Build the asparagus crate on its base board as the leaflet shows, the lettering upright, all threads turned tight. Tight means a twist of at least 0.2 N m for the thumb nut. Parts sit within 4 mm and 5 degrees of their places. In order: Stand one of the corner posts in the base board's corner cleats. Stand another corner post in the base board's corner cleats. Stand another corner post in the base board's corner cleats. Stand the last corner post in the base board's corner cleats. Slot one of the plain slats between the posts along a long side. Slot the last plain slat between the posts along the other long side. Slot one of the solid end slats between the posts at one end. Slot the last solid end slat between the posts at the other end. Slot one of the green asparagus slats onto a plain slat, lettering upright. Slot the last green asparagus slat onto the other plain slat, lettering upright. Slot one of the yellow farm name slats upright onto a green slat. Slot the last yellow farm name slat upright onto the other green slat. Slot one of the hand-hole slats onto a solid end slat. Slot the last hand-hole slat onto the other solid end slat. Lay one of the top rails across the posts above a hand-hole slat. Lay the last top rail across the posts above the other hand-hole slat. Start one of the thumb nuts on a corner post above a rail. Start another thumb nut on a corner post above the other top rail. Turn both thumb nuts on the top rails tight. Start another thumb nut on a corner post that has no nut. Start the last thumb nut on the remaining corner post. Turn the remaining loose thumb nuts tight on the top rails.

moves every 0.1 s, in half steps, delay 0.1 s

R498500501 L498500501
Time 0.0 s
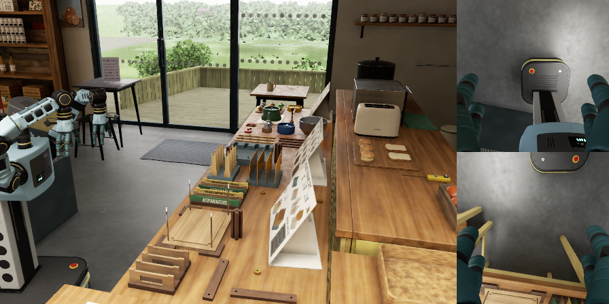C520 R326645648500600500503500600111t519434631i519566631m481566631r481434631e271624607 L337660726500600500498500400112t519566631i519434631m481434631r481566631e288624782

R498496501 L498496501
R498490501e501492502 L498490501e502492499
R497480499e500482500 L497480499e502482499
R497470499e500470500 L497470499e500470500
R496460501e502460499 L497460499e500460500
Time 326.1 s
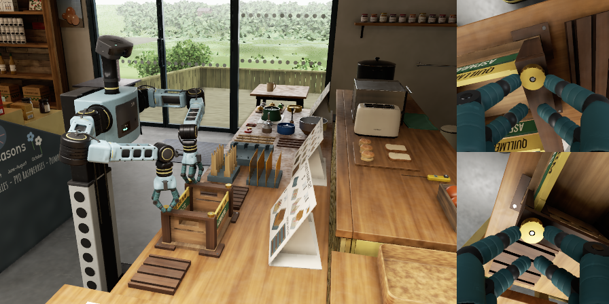C520 R438681582501600492599500513021t519481631i519518631m481509628r481490628e372610550 L458681647507600495553500585021t518518631i519481631m481487629r481513629e456608724

R477500508500644500500t500505499e506496501 L477500491499646498500
R479498512500650500500m500501500 L475500495499650498500m500501500r500499500
R480500516500650500500 L476500500499652498500t500496499i500506498
R485500520500650500500 L475500505500652500500i500507498m500502500r500498500
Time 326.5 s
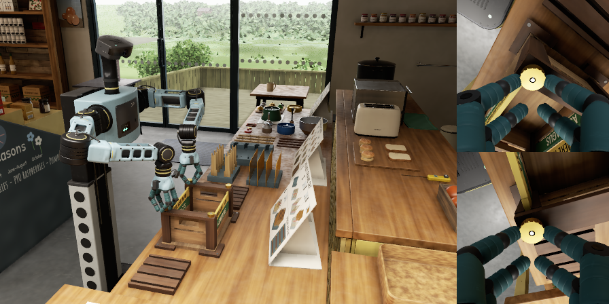C520 R435681582495600494580500441021t519481631i519518631m481509628r481489628e372609550 L455681644502600492597500523021t518518631i519481631m481487629r481513629e456609724

R489500522500650500500 L475500510500652500500t500495499i500508498m500503500r500497500
R494500523500650500500 L478500515500652500500
R497500524500652500500 L482500520498652501500
R503500522500652500500e502496499 L487500523498652501500
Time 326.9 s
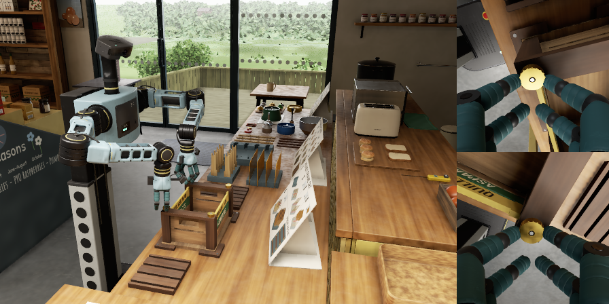C520 R433681586492600500509500400021t518480631i519518631m481510628r481489628e372610550 L451681645495600493581500442021t518518631i519481631m481490629r481510629e456610724

R507500522501650502500 L491500526500650500500
R513500520501650502500 L496500527500650500500
R514500517501650502500 L501500526500652500500
R518500512500652500500i500493497 L508500526500652500500
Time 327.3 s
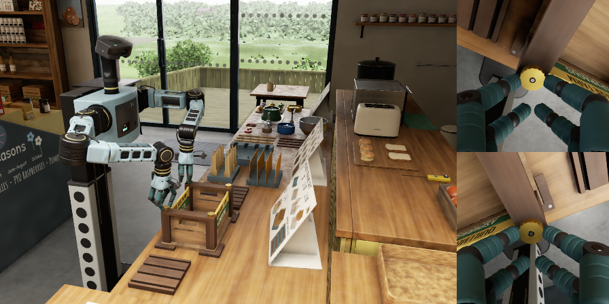C520 R434681589494600506431500427021t518480631i519517631m481510628r481489628e372610550 L449681649491600499510500401021t518518631i519481631m481490629r481510629e456611724

R520500508500652500500 L511500524500652500500t501496499i500507498m500499500r500501500
R522500504500650500500 L516500520499652498500e500490500
R522500500500650500500 L520500518499652498500m500498500r500502500e500488500
R520500494500650500500 L522500511499652498500t500496499r500501500
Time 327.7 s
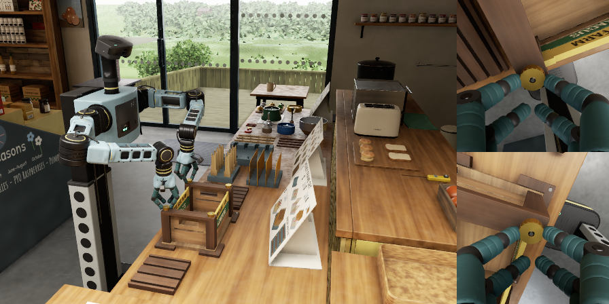C520 R438681591501600508400500504021t518480631i519517630m481510628r481489628e371611550 L450681653493600506432500427021t519518631i519481631m481490629r481510629e456611724

R518500490500650500500 L524500508500652500500
R514498485502650499500 L526500502500650500500t500495498i500508497m500501499r500499499
R512498482502650499500e502494499 L524500496500650500500
R507500481502652499500 L522500490499652498500i500507498
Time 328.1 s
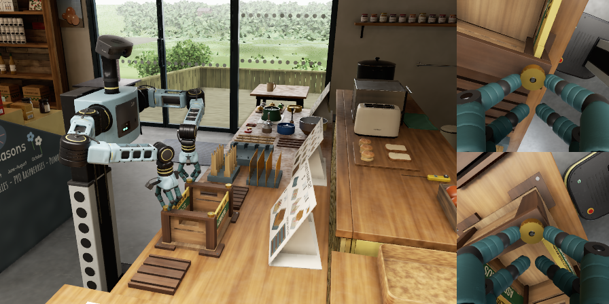C520 R441681589507600505436500577021t518481631i519518630m481510628r481489628e372611550 L454681655500600508400499504021t518518631i519481631m481489629r481511629e456609724

R503500479500652500500 L520500487499652498500
R497500478500650500500 L515500483499652498500
R494500480500644500500 L511498481499646498500
R492498484500616500500 L508498483499618498500
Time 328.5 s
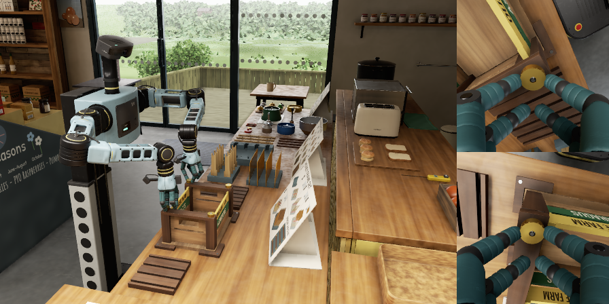C520 R442681586509600499516500599021t518481631i519518630m481510628r481489628e372611550 L458681653506600505437500578021t519518631i519481630m481490628r481510628e456608724

R493498490500584500500 L503498486499584498500
R495498496500546500500 L500500493499546498500
R497500499499522498500
hold
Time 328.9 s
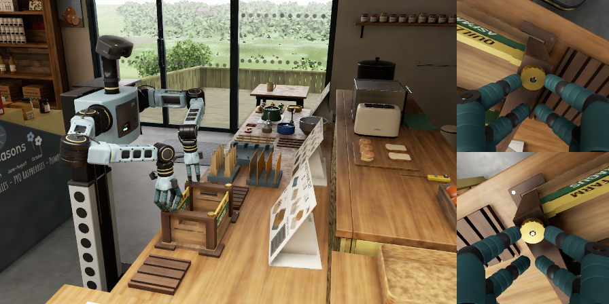C520 R441681583506600494565500576021t518481631i519519630m481510628r481489628e372611550 L459681650508600501487500599021t519518631i519482631m481490628r481510628e456608724

L498500501500502500500
R498498501500500500500
hold
hold
R498500504500486500500t500502499i500496499 L495500503500486500500t500497499i500504499
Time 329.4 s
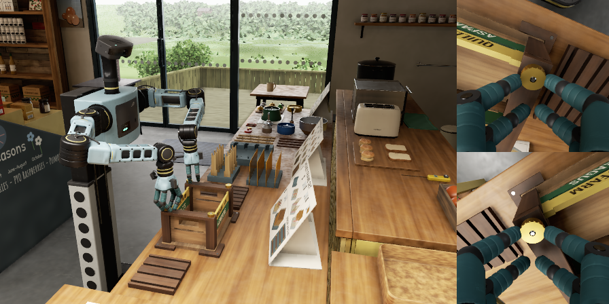C520 R441681583507600494567500574021t518481631i519519630m481510628r481489628e372611550 L459681650508600501491500600021t519518631i519482631m481490628r481510628e456608724

R499498506500468500500t499500500i500499500 L492498506500466500500t499500500i500499500
R501498512500428500500t500498500i500502500m500502500r500498500 L491498511500428500500t500502500i500498500m500498500r500502500
R502498518500392500500t500496500i500504500m500505500r500495500e502494499 L487498516500392500500t500504500i500496500m500495500r500505500
R503496522500364500500t500495500i500504500e502490499 L485498517500364500500i500496500e497498495
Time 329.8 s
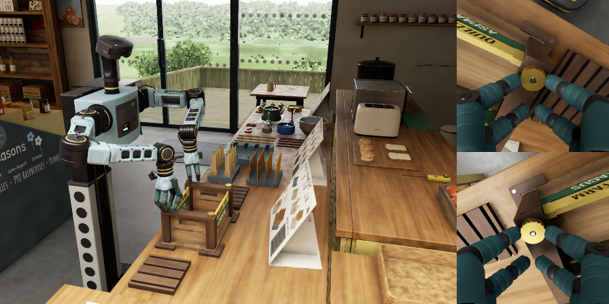C520 R441681584507600495554500584023t518480631i519520631m481510628r481489628e371612550 L459681651508600502474500597023t518520631i519480631m481490628r481510628e456608724

R500496524500352500500t500497500 L483498518502352499500i500498500
R497498524500348500500i500501500m500506501r500494501 L481498515502348499500m500494501r500506501
R491498523499348498500m500507502r500494502 L479500512500348500500m500493502r500507502
R487498521499348498500m500507502r500494502 L476500507500348500500i500499500m500493502r500507502
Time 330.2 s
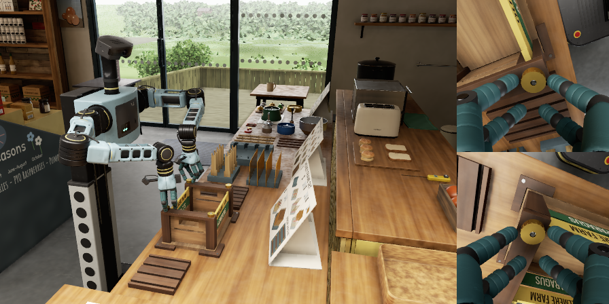C520 R442681587508600502479500598030t518476631i519523631m481515628r481484629e371610550 L456681653504600507414500550029t518523631i519477631m481485628r481515628e456608724

R483498518500348500500m500505502r500495502 L476500504500348500500t500501500m500495502r500506502
R480498516500346500500 L477498499500348500500
R479500512500346500500m500502501e504496499 L478498493500348500500m500498501
R477500506500346500500e506496501 L481500489500348500500
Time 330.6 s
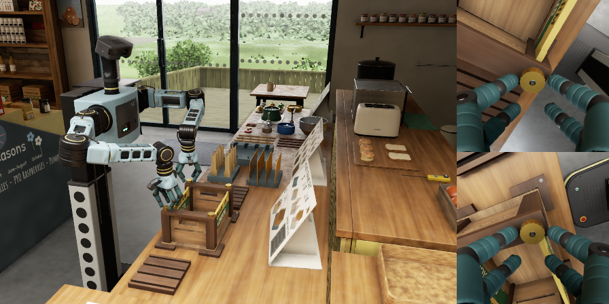C520 R440681590504600508412500548030t518476631i519523631m481522631r481478631e371611550 L452681653497600508405500468031t518523631i519477631m481478631r481522631e456610724

R477498501500348500500r500499500e504492499 L483500485501348502500
R478498496500348500500m500501500 L489500483500348500500
R478498493500348500500 L492498481500348500500
R479500487500346500500 L498498479500348500500
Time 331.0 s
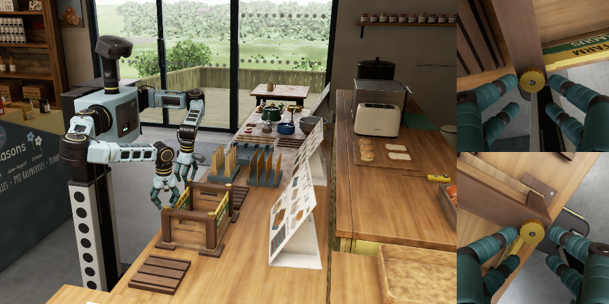C520 R436681590497600508406500465030t518476631i519523631m481523631r481477631e372610550 L450681651492600503463500407031t518524631i519476631m481477631r481523631e456611724

R484498484500346500500 L501498480500348500500
R488498482500346500500 L508498483500348500500e500496500
R494498480500348500500 L512500485500348500500e500494500
R499498481499348498500 L514500488500348500500e500492500
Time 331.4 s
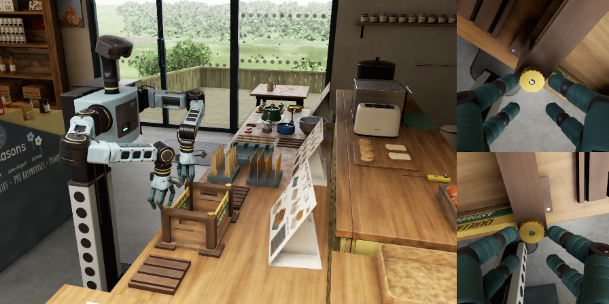C520 R433681588492600503466500406030t518476631i519523631m481524631r481476631e372610550 L450681647492600496546500411031t518524631i519476631m481477631r481523631e456611724

R504498481497348499500 L516500492498348501500e501490497
R508498483497346499500 L518498495500348500500e499492496
R510498483498346501500 L521498498500348500500
R515498487498346501500e504496499 L519498504500348500500
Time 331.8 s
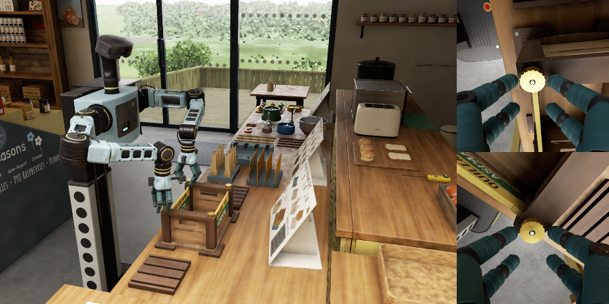C520 R434681584493600496549500413030t518476631i519523631m481524631r481476631e372610550 L453681645498600492597500476031t518524631i519476631m481477631r481523631e456609724

R518498490500348500500e503492501 L520498508500348500500
R519498497500348500500 L517498515500348500500
R520500501500354500500 L516500516500352500500
R517498503500382500500 L510500515499382498500
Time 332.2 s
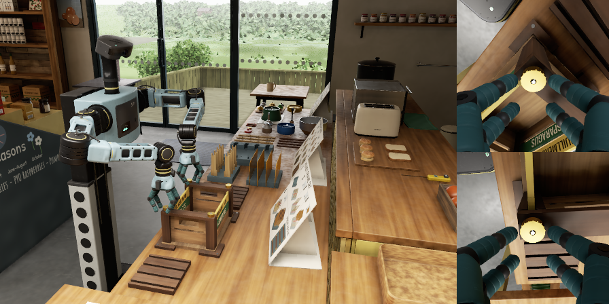C520 R437681582499600492598500481030t518476631i519523631m481524631r481476631e372609550 L457681646505600493582500558031t518524631i519476631m481477631r481523631e456608724

R509498503498418501500t500505500i500496500m500495500r500505500 L505500511499418498500t500496500i500504500m500505500r500496500
R502498503499466498500 L502498506500468500500
R497500502499510498500t500505500i500496500m500495500r500505500 L498498501500510500500t500496500i500504500m500505500r500496500
R488500501500564500500t500504500i500496500m500496500r500504500 L492498496500564500500t500496500i500504500m500504500r500496500
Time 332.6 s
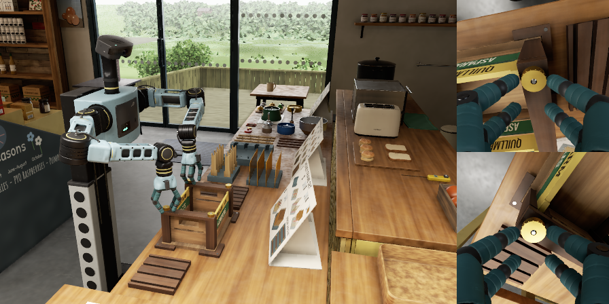C520 R439681582503600492594500534025t518480631i519521631m481521631r481479631e372609550 L458681647508600496541500591026t518521631i519479631m481480631r481521631e456608724

R481498501500606500500t500502499i500496499m500496499r500504499 L488500489500606500500t500499500i500502500r500498500
R479498505500636500500t500505498i500492497m500493497r500507497 L483500490500634500500t500496499i500507498m500507498r500494498
R477498508500648500500e504498499 L481500489500646500500r500494498
R479500512500652500500t500506498i500491497m500494498r500506498e504496499 L477498494497652499500t500494498i500509497m500507497r500493497
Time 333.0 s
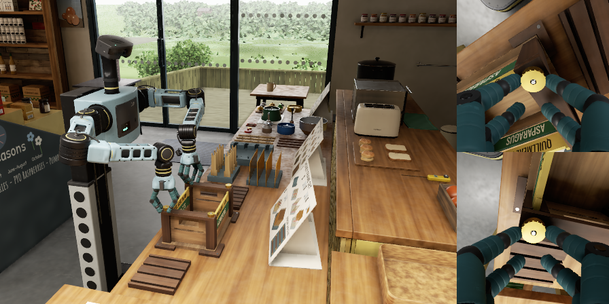C520 R437681582499600491599500487022t518482631i519520631m481516630r481484630e372610550 L457681646505600494578500563023t518520631i519481631m481484631r481517631e456609724

R481498515500652500500 L476498500497652499500i500508498r500495499
R485498520500652500500 L476498504497654499500m500503499
R487498521500652500500i500492498 L477498508500652500500
R493498522500652500500 L480500513500652500500
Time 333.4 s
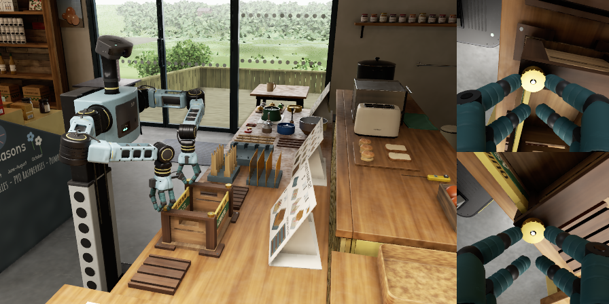C520 R434681584493600495556500417020t518482631i519519630m481510628r481490628e372610550 L453681645498600491599500483021t518519631i519482631m481490628r481511629e456610725

R497498524500654500500 L482500517500652500500
R501498523500654500500e502498499 L485498520499654498500
R506498523500654500500 L489498522499654498500
R511498519500652500500 L494498523500654500500
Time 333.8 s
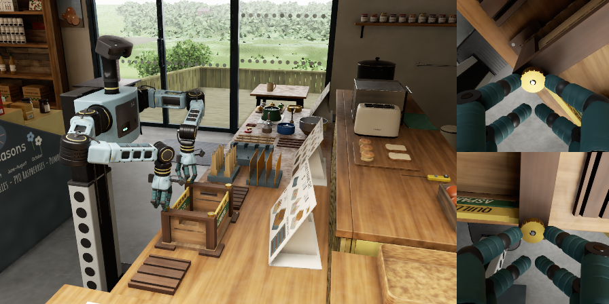C520 R433681588492600502474500404020t518482631i519519631m481510628r481490628e372611550 L450681647492600496552500414021t518519630i519481631m481491628r481510629e456611725

R514500517500652500500 L500500524500652500500
R516498513500652500500 L504500524500652500500e499494496
R518498509500654500500 L507498522500652500500e499492496
R519498504502654499500 L512498518500654500500e499490496
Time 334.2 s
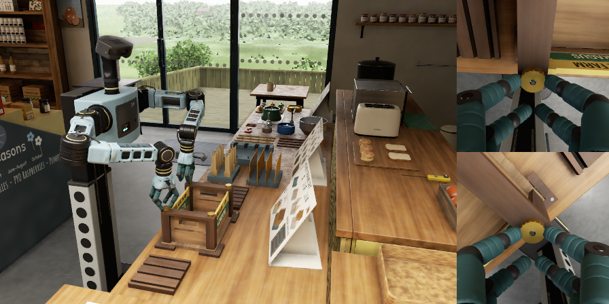C520 R436681590496600508410500457020t518482631i519519631m481510628r481490628e372611550 L450682651491600503469500405021t518519630i519481631m481491628r481510629e456611724

R521500498502654499500 L516498516500654500500
R518498495499652498500 L518498512500652500500
R518498490500652500500 L520500508500652500500
R514498485500652500500e502496499 L521500503500652500500
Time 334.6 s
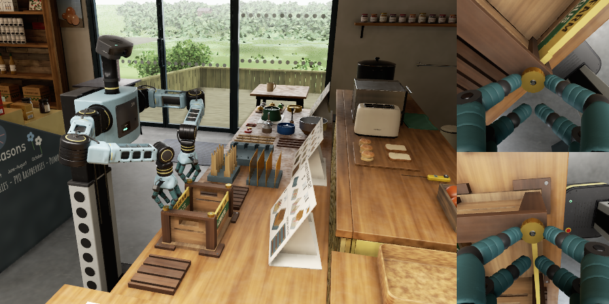C520 R439681590504600508408500540020t518481631i519518631m481510628r481490628e371611550 L452681654496600508408500462021t518519630i519481631m481491628r481510629e456610724

R510498483500654500500 L521498498499652498500
R507498481500654500500 L518498495500652500500
R501500480500654500500 L518498490500652500500
R497498481499652498500 L514498485500654500500
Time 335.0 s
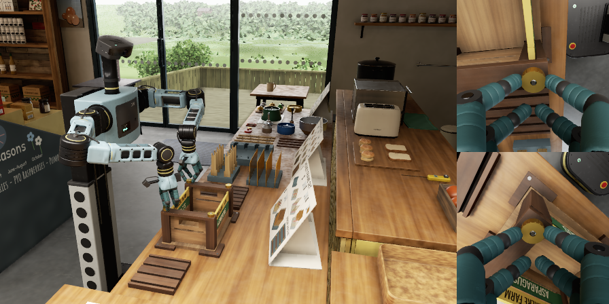C520 R442681588508600503471500596020t518482631i519519631m481510628r481490628e371611550 L456682653504600508411500545021t518519630i519482631m481491628r481510629e456609724

R492498481499646498500 L510498483500648500500
R493498486500618500500 L505498487500618500500
R492498491500584500500 L503498491500584500500
R495498496500548500500 L499498496499546498500
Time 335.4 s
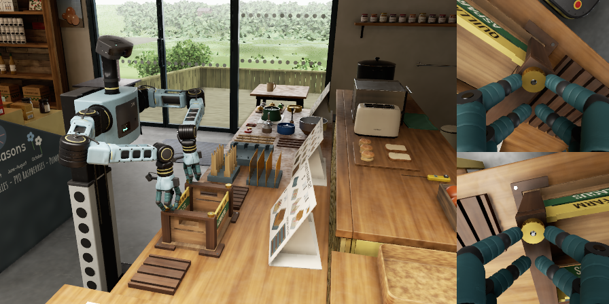C520 R442681584508600496549500587020t518482631i519519631m481510628r481490628e371612550 L458682651508600503471499596021t518519631i519482631m481491628r481510629e456608723

hold
hold
L499500503498502501500
hold
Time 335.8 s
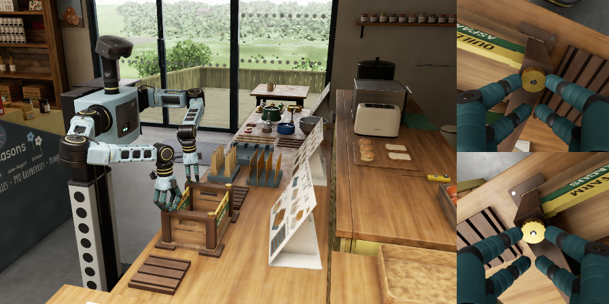C520 R441681583507600494566500575020t518482631i519519631m481510628r481490628e371612550 L458682650509600501491500600021t518519631i519482631m481491628r481510629e456608724

hold
hold
R498498504500486500500t500503499i500496499e502492499 L498498504500486500500t500497500i500504499
R500498507500466500500t499500500i500501500 L497498507500468500500t500501500i500501500
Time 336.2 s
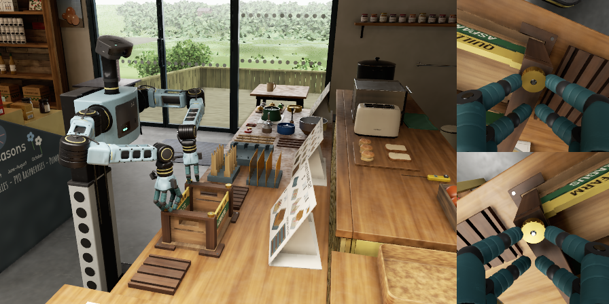C520 R441681583507600494566500575020t518482631i519519631m481510628r481490628e371612550 L459682650508600500491500600021t518519631i519482631m481491628r481510629e456608724

R503498512500428500500t500498500i500502500m500502500r500498500 L496498512500428500500t500502500i500498500m500498500r500502500
R505498518500392500500t500496500i500504500m500505500r500495500 L492498517500392500500t500504500i500496500m500495501r500505501e501498494
R503498522498366501500t500496500i500504500 L487500521500364500500i500496500e501498494
R500498524500354500500t500497500 L483500518500354500500m500496500r500504500
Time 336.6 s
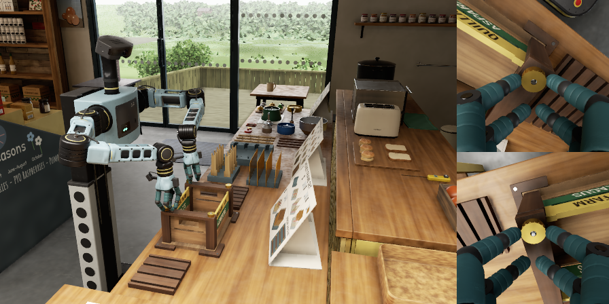C520 R442681584508600497538500592025t518480631i519522631m481511628r481489628e371611550 L458681651508600503460500592026t518522631i519480631m481490628r481512629e456608724

R494500523500348500500i500501500m500507502r500493502 L480500516501350502500t500500499i500498500m500492501r500507501
R491498523499348498500t501499500i500499500m500507502r500493502 L479498512500348500500t500499500m500492501r500507501
R487498521499348498500i500499500m500507502r500493502 L477498506500348500500t500500501m500492502r500507501
R483498518499348498500m500505501r500495501 L475498502500348500500t500500501r500505501
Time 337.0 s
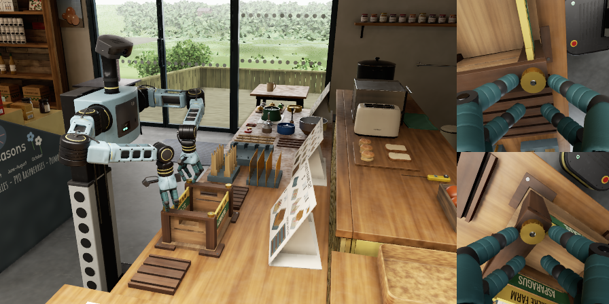C520 R441681588508600504457500590031t518477631i519524631m481518629r481482629e371611550 L455682653502600508405500532030t518523630i519477631m481483629r481518630e456609724

R478498515500346500500m500503501 L477500499500348500500m500496501
R478498510500346500500m500502501r500498501 L478500496501348502500e500506500
R477500506500348500500 L481498489501348502500e500502500
R477500501500348500500e507494500 L484498484500348500500
